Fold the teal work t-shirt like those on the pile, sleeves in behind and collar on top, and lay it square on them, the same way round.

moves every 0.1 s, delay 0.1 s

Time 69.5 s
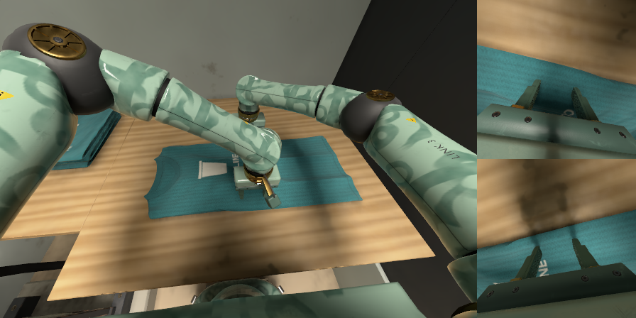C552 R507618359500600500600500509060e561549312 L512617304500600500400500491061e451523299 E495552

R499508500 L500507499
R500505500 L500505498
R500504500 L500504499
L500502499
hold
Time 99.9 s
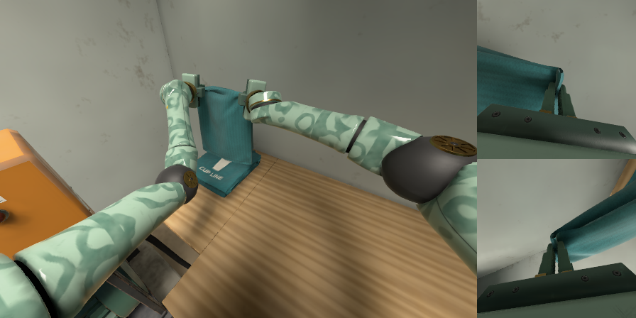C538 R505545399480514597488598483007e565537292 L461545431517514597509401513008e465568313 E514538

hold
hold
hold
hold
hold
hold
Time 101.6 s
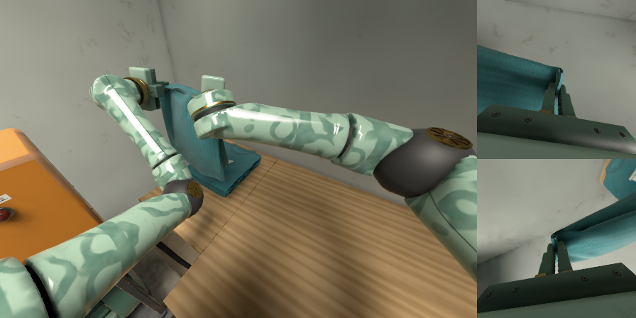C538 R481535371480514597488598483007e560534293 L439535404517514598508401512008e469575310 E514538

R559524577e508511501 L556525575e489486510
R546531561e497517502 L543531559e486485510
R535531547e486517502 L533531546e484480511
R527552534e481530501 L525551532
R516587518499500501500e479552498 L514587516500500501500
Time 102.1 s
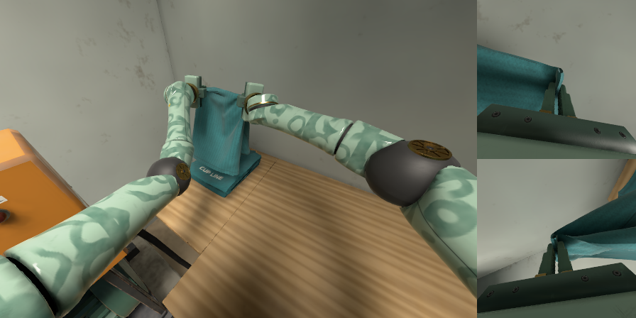C538 R506554407479514597488598483007e557543293 L464554439517514597509401513008e459564316 E514538

R505603504498501502500e474560493 L504603504498500501500
R497586495497501502500e474547490 L495585495497500502500
R493565489496501502500e473533489 L492563489497500502500
R493555487495501503500e465523487 L493553487497500503500
R494535489494501504500e486513493 L496533490496501503500
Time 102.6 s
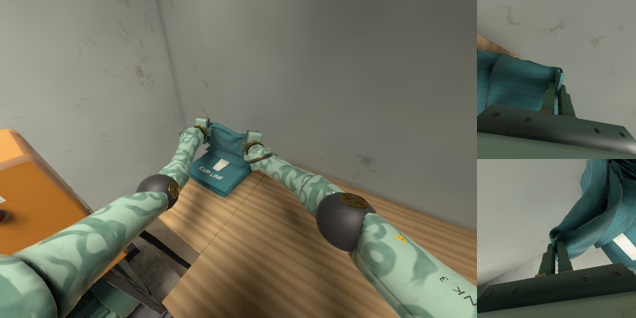C538 R505596405480519596483596477007e542565287 L463596438517520597513402518008e451577313 E514538

R494513491493501504500e514505501 L494512491494501503500
R498502494494501503500e516501503 L496501493496500503500
L497501496
hold
R499499500
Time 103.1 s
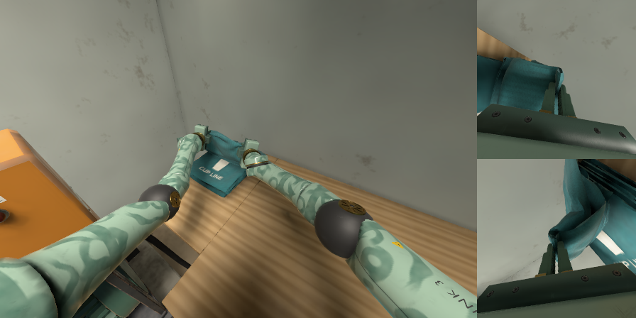C538 R503600402480526594479593470007e546567288 L461600435517526595516404523008e453581310 E514538

hold
hold
hold
L501498500
hold
hold
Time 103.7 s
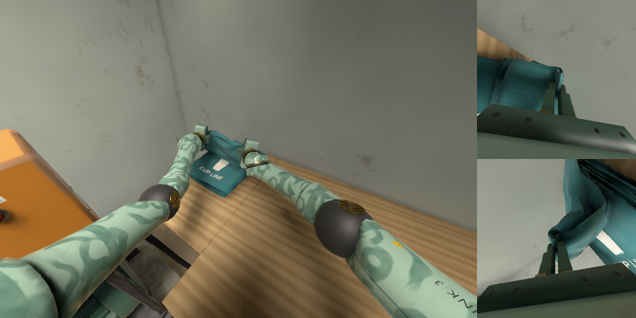C538 R503600402480526594479593470007e546567288 L461600435517525595516404523008e453581310 E514538

hold
hold
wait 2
R500495499 L500495499
R500490498 L500490499
R499484498 L499484499
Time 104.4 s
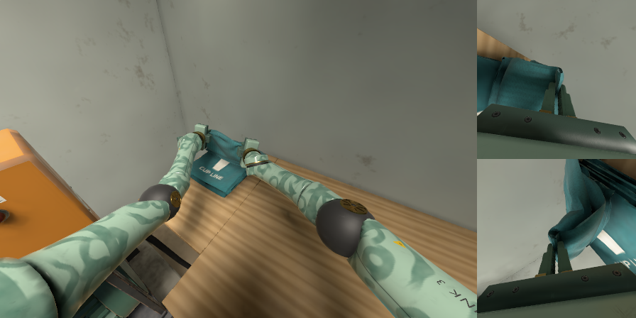C538 R503598402480526595479593470007e548566288 L461598435517526595516404523008e453581310 E514538

R498479497 L499479498
R498475497 L499475498
R498471497 L499472498
R498470497 L499470498
R498470497 L499470498500500500500e509491503
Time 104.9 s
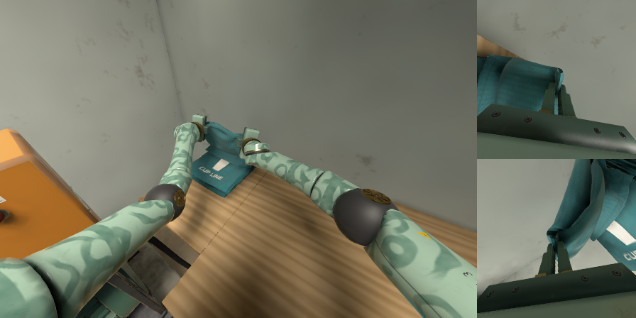C538 R503585401480526594479593470007e556560290 L461584434517526595516404523008e456579310 E514538

R497471496 L499471498
R498471496 L499471498
R499473497 L499474498
R498477498 L499477498
R499483498 L499482499
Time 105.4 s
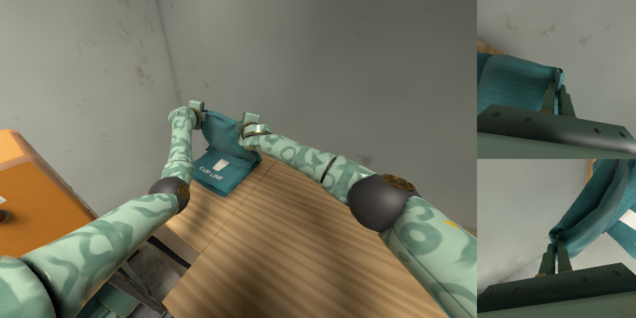C538 R502571400480526594479593470007e559555292 L460571433517526595516404523008e459576311 E514538

R499488498 L500488499
R500493499
L500497499
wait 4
R500500499
hold
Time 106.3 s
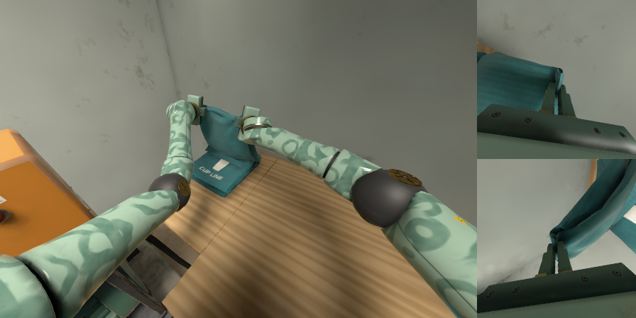C538 R501567399480526594479593470007e559552292 L460567433517526595516404523008e460574312 E514538

hold
hold
hold
R485476479504499498500e510492501 L485476480503500498500
R470452459508498495500 L471452459506499496500e515515488
R462441445509498495500 L463441445507499496500e515509490
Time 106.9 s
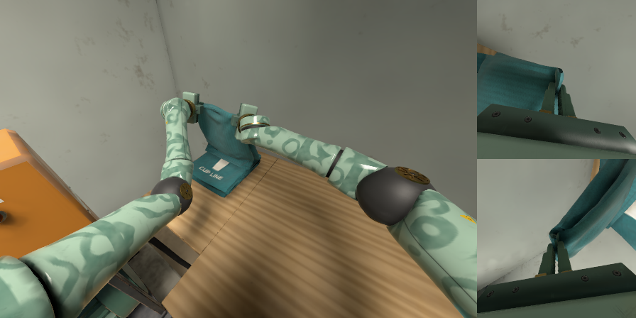C538 R495558391480522595483595475007e563549292 L454558424517521596513403519008e463577309 E514538

R451437431505499497500 L452436432504500497500e511498497
R443437422502500499500 L444437423e506484507
R459457445 L460459446500500500500e502483508
R484483478 L484485479
hold
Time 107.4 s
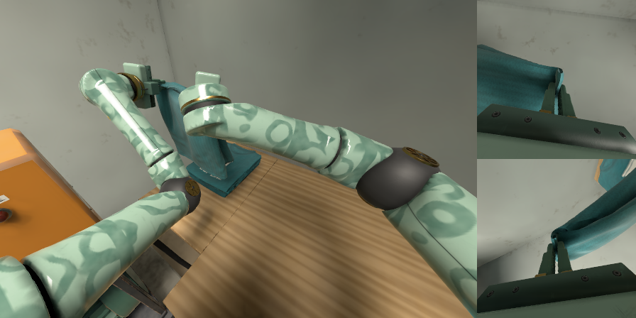C538 R476534363479517596486597480007e557542293 L434534397517517597511402515008e467574311 E514538

hold
hold
hold
R499498498 L500498498
R499498498 L500499498
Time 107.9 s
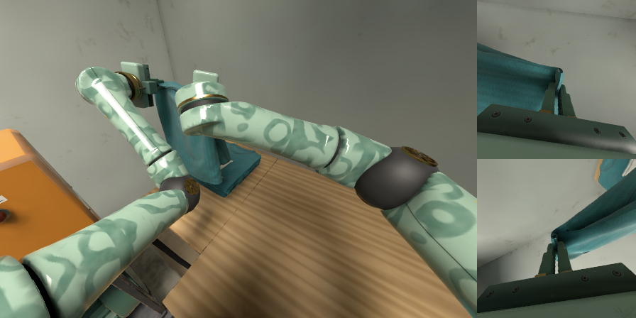C538 R475534363480517596485597479007e555541293 L434534397517517597511402516008e466573311 E514538

hold
L499498498
hold
hold
hold
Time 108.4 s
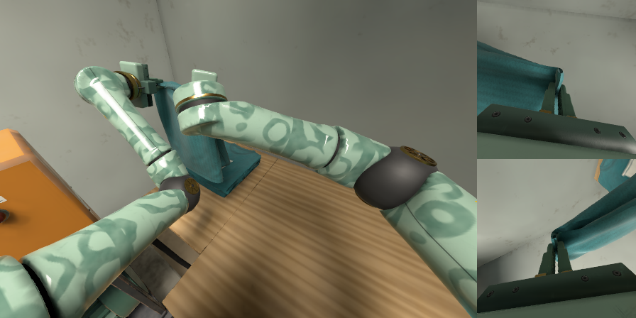C538 R475533362479517596485597479007e555541292 L434533396517518597511402516008e466573311 E514538

hold
hold
hold
hold
hold
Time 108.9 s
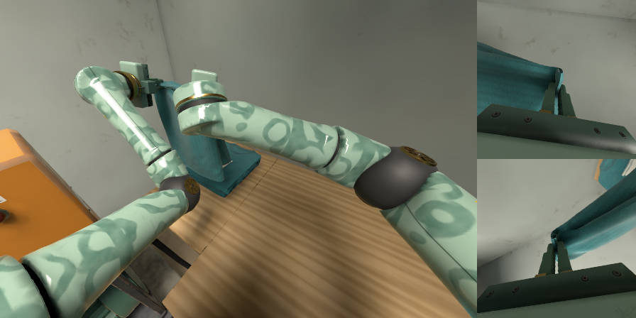C538 R475533362479517596485597479007e555541292 L434533396517518597511402516008e466573311 E514538

hold
hold
hold
hold
hold
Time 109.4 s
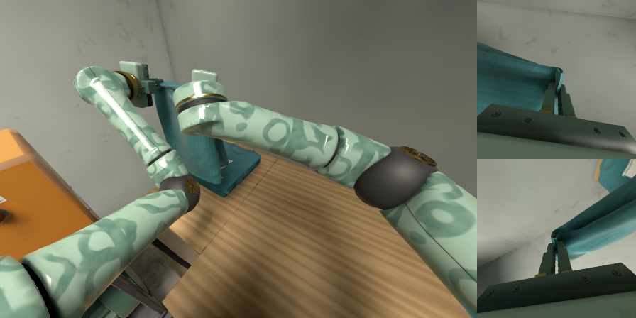C538 R475533362479517596485597479007e555541292 L434533396517518597511402516008e466573311 E514538

hold
hold
hold
hold
hold
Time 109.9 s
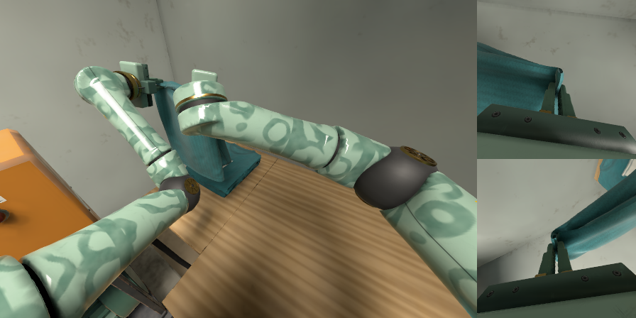C538 R475533362479517596485597479007e555541292 L434533396517518597511402516008e466573311 E514538

hold
hold
hold
hold
hold
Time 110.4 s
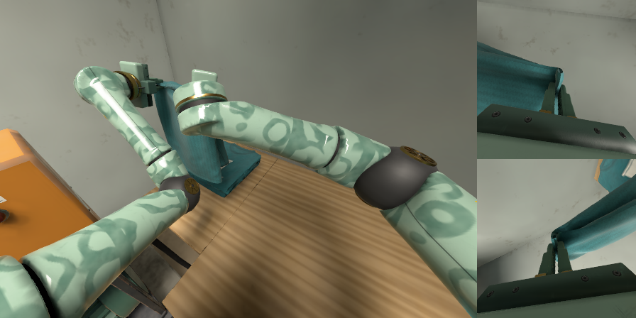C538 R475533362479517596485597479007e555541292 L434533396517518597511402516008e466573311 E514538

hold
hold
hold
hold
hold
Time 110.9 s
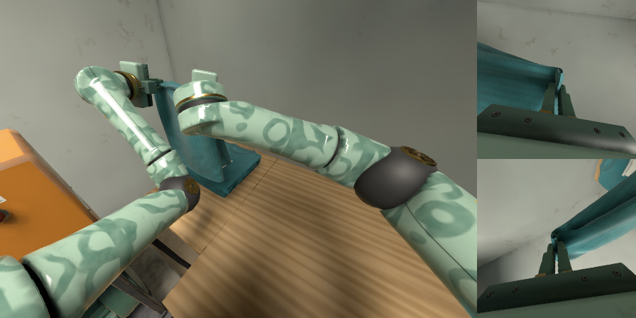C538 R475533362479517596485597479007e555541292 L434533396517518597511402516008e466573311 E514538

hold
hold
hold
hold
hold
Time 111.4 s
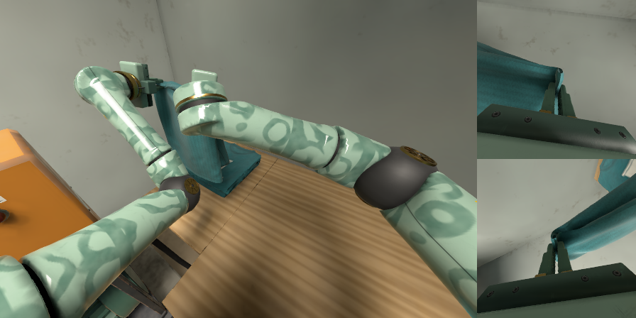C538 R475533362479517596485597479007e555541292 L434533396517518597511402516008e466573311 E514538

hold
hold
hold
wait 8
R522502530 L523502531
R545504562 L545505563e495493505
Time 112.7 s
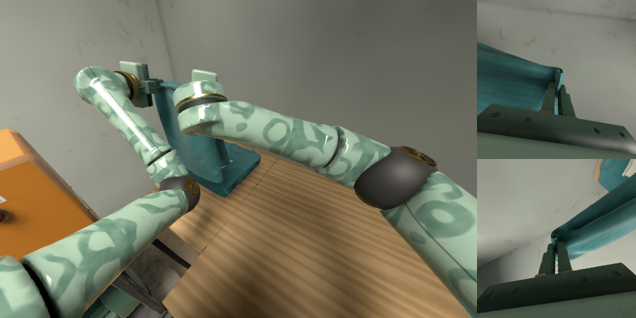C538 R476534364479517596486597479007e557541293 L435533398517517597511402516008e466573311 E514538

R557507576 L555508576e493482510
R547504561 L544505560e492479510
R523499527 L521502527
R505497503
R500498498
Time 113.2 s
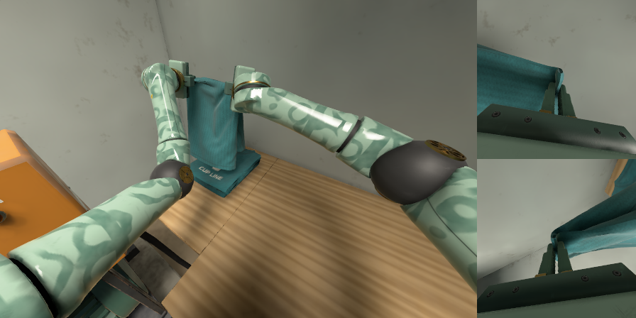C538 R496536392480518596486597479007e562539292 L454536426517518597511402516008e463566314 E514538

hold
hold
hold
hold
R500499499 L501498500
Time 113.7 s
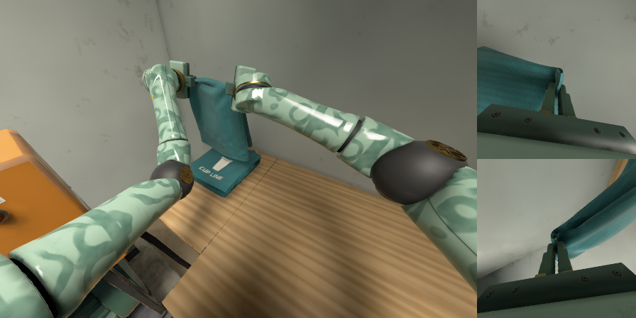C538 R496536392480518596485597479007e562539292 L454536426517517597511402516008e463566314 E514538

R500500500 L501499501
hold
hold
hold
hold
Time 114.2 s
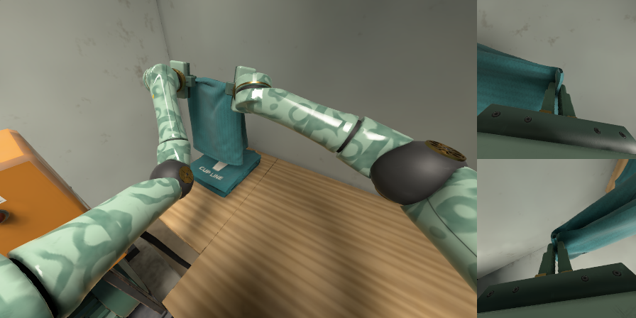C538 R496536392480518596485597479007e562539292 L455536426517517597511402516008e463566315 E514538

hold
hold
hold
hold
hold
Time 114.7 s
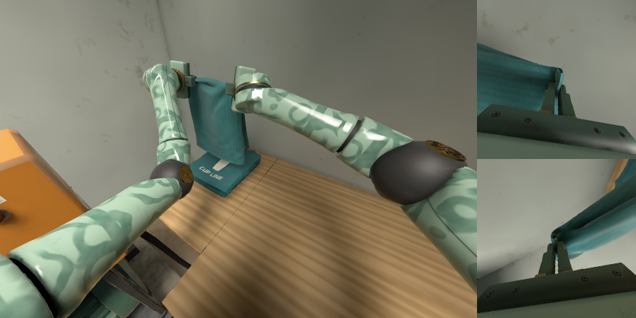C538 R496536392480518596485597479007e562539292 L455536426517517597511402516008e463566315 E514538

hold
hold
hold
hold
hold
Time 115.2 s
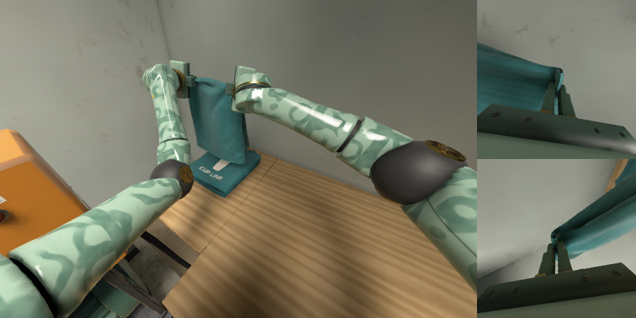C538 R496536392480518596485597479007e562539292 L455536426517518597511402516008e463566315 E514538

hold
hold
hold
hold
hold
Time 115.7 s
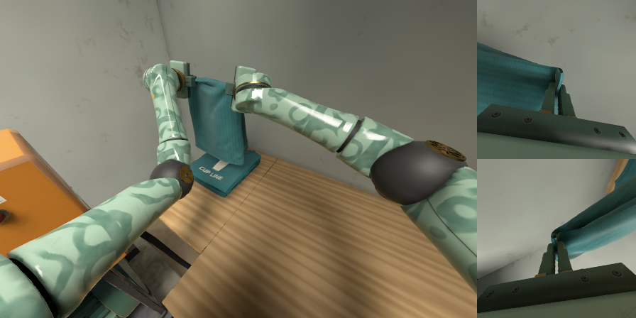C538 R496536392480518596485597479007e562539292 L455536426517518597511402516008e463566315 E514538

hold
hold
hold
hold
hold
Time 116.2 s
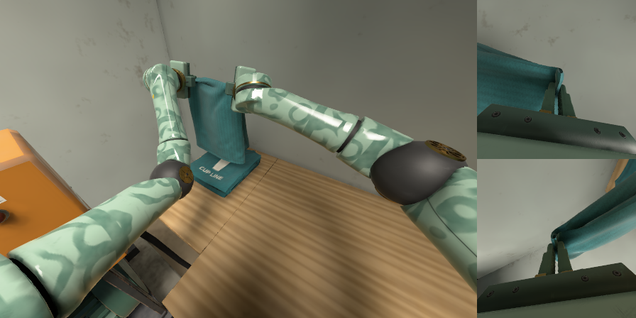C538 R496536392480518596485597479007e562539292 L455536426517518597511402516008e463566315 E514538

hold
hold
hold
hold
hold
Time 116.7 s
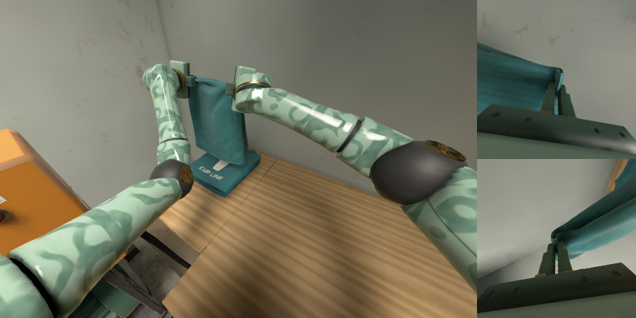C538 R496536392480518596485597479007e562539292 L455536426517518597511402516008e463566315 E514538

hold
hold
hold
hold
hold
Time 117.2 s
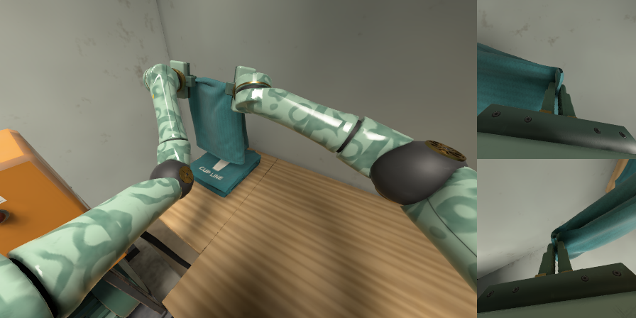C538 R496536392480518596485597479007e562539292 L455536426517518597511402516008e463566315 E514538

hold
hold
hold
hold
hold
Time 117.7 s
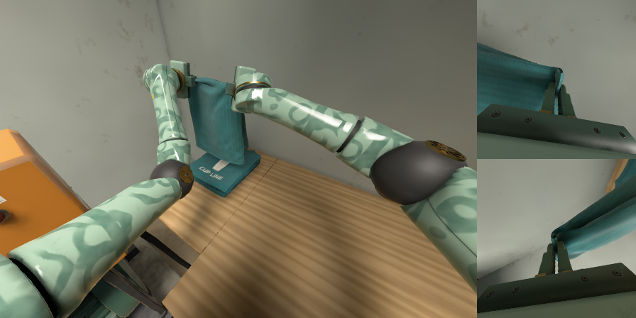C538 R496536392480518596485597479007e562539292 L455536426517518597511402516008e463566315 E514538

hold
R497498494 L496498494
R478493469 L478492469
R459488443 L460487443e510516491
R457487440 L458486440e509510493
R470490458 L471490459e504502498
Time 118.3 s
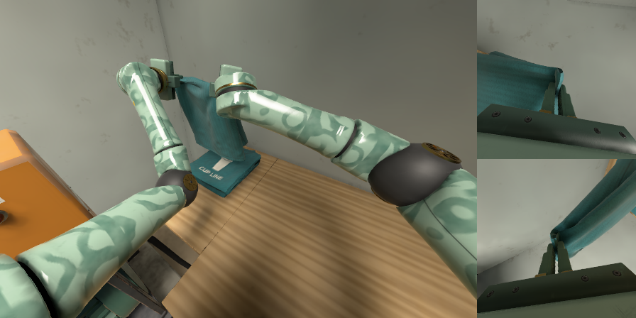C538 R483532373479517596485597480007e560540293 L442532407517517597511402515008e466571312 E514538

R505492507 L505493509e498492504
R536492552 L538492553e492480510
R549497567 L549497566e489474512
R546502559 L543503558e488472512
R525502530 L522503530
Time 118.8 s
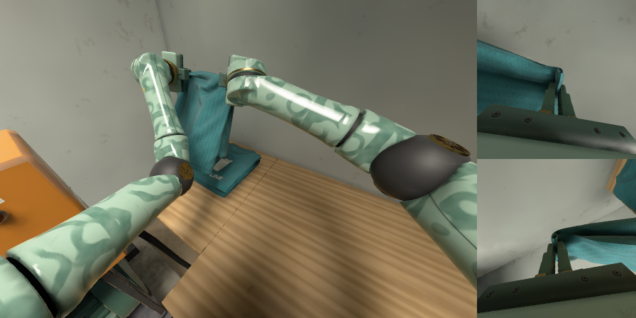C538 R495531391480518596485597479007e560536292 L454530425517518597511402517008e462563315 E514538

R501499499 L500500499
R479496469 L479495469
R462494447e501503500 L463493446e511525489
R448500428e490506500 L449498428e512526488
R442507421e478511501 L443505422e509520490
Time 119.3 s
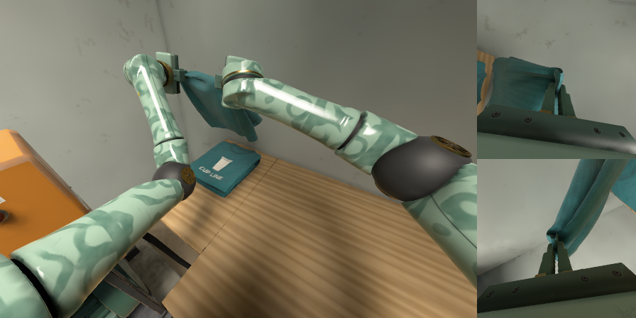C538 R484531375479517596485597479007e559538292 L443530409517517597511402515008e465569312 E514538

R479501472 L479502474e502505498
R530491543 L531492545e494485507
R558502579 L558502578e489480510
R559522577 L556523575e488484509
R545532559 L542533559e487486508
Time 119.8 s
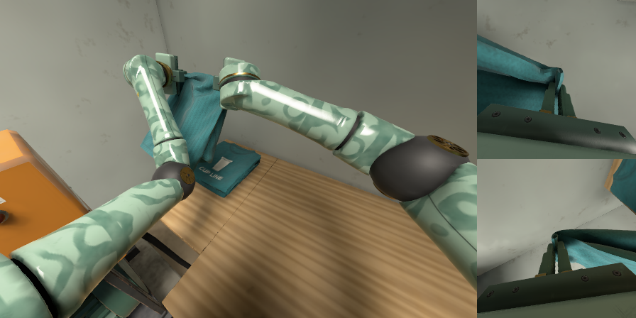C538 R495535391480518596485597479006e560538292 L454534425517518597511402517008e461564315 E514538

R532531543 L531532544e487483508
R525537533499500500500 L525537534500500501500
R515571517493502505500 L515571519495500504500
R501609500486503509500 L502609503489501508500
R488635483479505512500 L489635485484503511500
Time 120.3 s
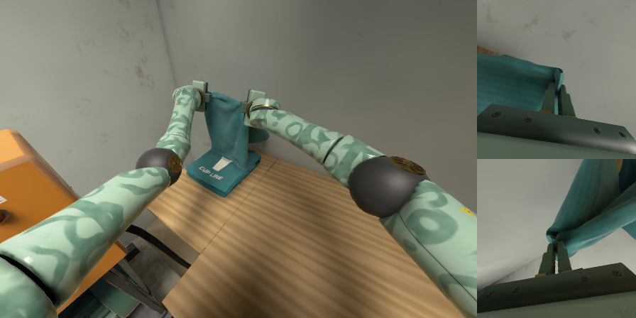C538 R505569406480527594478592469006e554552292 L465569441517527595517405525008e454563317 E514538

R480632472477506512500 L479631473482503511500e489547485
R484579477485504507500 L483579474488502507500
R493519488494502503500 L491519484
L497495492499500501500
R501498498
